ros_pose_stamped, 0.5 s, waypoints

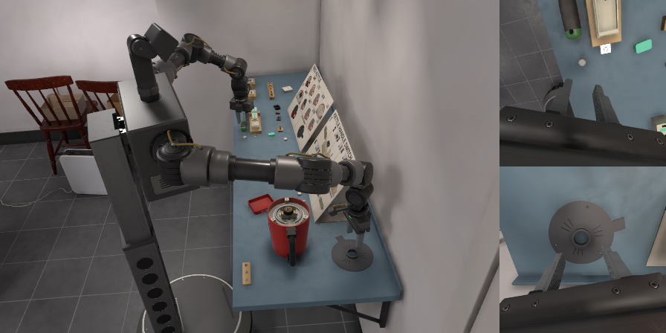R 608 -362 93, -1 0 -100, 8 100 0, 60. L 486 517 112, -1 0 -100, 75 -67 -1, 35. Base. Camera 5 -1247 1219, 21 77 -61, 94 -32 -7
right_pose: {position: {x: 0.6078, y: -0.3622, z: 0.0929}, orientation: {x: -0.039, y: -0.999, z: -0.002, w: 0.003}}
right_gripper: {position: 0.0601}
left_pose: {position: {x: 0.4864, y: 0.5166, z: 0.1117}, orientation: {x: -0.913, y: -0.409, z: 0.005, w: 0.001}}
left_gripper: {position: 0.0349}
base: {forward: 0.0000, left: 0.0000, turn_left: 0.000}

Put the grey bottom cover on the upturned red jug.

right_pose: {position: {x: 0.6098, y: -0.3641, z: 0.0776}, orientation: {x: -0.039, y: -0.999, z: -0.002, w: -0.001}}
left_pose: {position: {x: 0.4907, y: 0.5308, z: 0.0617}, orientation: {x: -0.911, y: -0.413, z: 0.001, w: 0.000}}
